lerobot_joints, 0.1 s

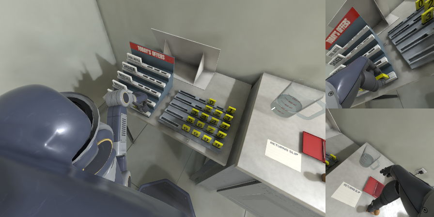R joints 60 69 -48 98 56 -97 17, 516 -339 1119, 0 0 -100, 100 0 0, 96, tips 15 -12 123, 21 106 124, 4 106 125, -13 107 122, -28 104 102. L joints 8 -3 27 112 19 -76 -28, 393 353 855, 1 1 -100, -99 -11 -1, 2, tips 16 -34 125, 17 -57 126, 7 -45 63, -10 -43 56, -22 -42 51. Torso joints 620. Base. Head 32 56. Camera 93 37 1470, 48 30 -83, 53 -85 0
{"right_j1.pos": 59.5, "right_j2.pos": 69.1, "right_j3.pos": -48.1, "right_j4.pos": 98.3, "right_j5.pos": 55.9, "right_j6.pos": -97.0, "right_j7.pos": 16.9, "right_grip.pos": 100, "right_thumb_x.pos": 14.9, "right_thumb_y.pos": -12.0, "right_thumb_z.pos": 123.1, "right_index_x.pos": 21.1, "right_index_y.pos": 105.6, "right_index_z.pos": 124.2, "right_middle_x.pos": 3.9, "right_middle_y.pos": 106.3, "right_middle_z.pos": 125.3, "right_ring_x.pos": -12.5, "right_ring_y.pos": 106.7, "right_ring_z.pos": 121.6, "right_little_x.pos": -28.1, "right_little_y.pos": 104.4, "right_little_z.pos": 102.2, "left_j1.pos": 8.1, "left_j2.pos": -3.0, "left_j3.pos": 27.2, "left_j4.pos": 112.3, "left_j5.pos": 18.6, "left_j6.pos": -75.8, "left_j7.pos": -27.7, "left_grip.pos": 2, "left_thumb_x.pos": 15.6, "left_thumb_y.pos": -33.6, "left_thumb_z.pos": 124.7, "left_index_x.pos": 17.1, "left_index_y.pos": -56.9, "left_index_z.pos": 126.2, "left_middle_x.pos": 6.7, "left_middle_y.pos": -44.5, "left_middle_z.pos": 63.1, "left_ring_x.pos": -10.4, "left_ring_y.pos": -43.0, "left_ring_z.pos": 56.1, "left_little_x.pos": -22.1, "left_little_y.pos": -41.7, "left_little_z.pos": 51.3, "t1.pos": 620.3, "forward.pos": 0.0, "left.pos": 0.0, "turn_left.pos": 0.0, "pan.pos": 32.1, "tilt.pos": 55.6}

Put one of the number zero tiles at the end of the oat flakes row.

{"right_j1.pos": 59.5, "right_j2.pos": 69.1, "right_j3.pos": -48.1, "right_j4.pos": 98.3, "right_j5.pos": 55.9, "right_j6.pos": -97.0, "right_j7.pos": 16.9, "right_grip.pos": 100, "right_thumb_x.pos": 14.9, "right_thumb_y.pos": -12.0, "right_thumb_z.pos": 123.1, "right_index_x.pos": 21.1, "right_index_y.pos": 105.6, "right_index_z.pos": 124.3, "right_middle_x.pos": 3.9, "right_middle_y.pos": 106.3, "right_middle_z.pos": 125.3, "right_ring_x.pos": -12.6, "right_ring_y.pos": 106.7, "right_ring_z.pos": 121.6, "right_little_x.pos": -28.2, "right_little_y.pos": 104.3, "right_little_z.pos": 102.2, "left_j1.pos": 8.3, "left_j2.pos": -1.8, "left_j3.pos": 27.4, "left_j4.pos": 113.9, "left_j5.pos": 18.1, "left_j6.pos": -78.4, "left_j7.pos": -27.3, "left_grip.pos": 9, "left_thumb_x.pos": 15.6, "left_thumb_y.pos": -28.6, "left_thumb_z.pos": 124.2, "left_index_x.pos": 16.6, "left_index_y.pos": -63.0, "left_index_z.pos": 125.7, "left_middle_x.pos": 6.7, "left_middle_y.pos": -44.6, "left_middle_z.pos": 64.1, "left_ring_x.pos": -10.4, "left_ring_y.pos": -42.7, "left_ring_z.pos": 57.0, "left_little_x.pos": -21.4, "left_little_y.pos": -40.9, "left_little_z.pos": 52.0, "t1.pos": 620.4, "forward.pos": 0.1, "left.pos": 0.1, "turn_left.pos": 0.0, "pan.pos": 32.0, "tilt.pos": 55.6}
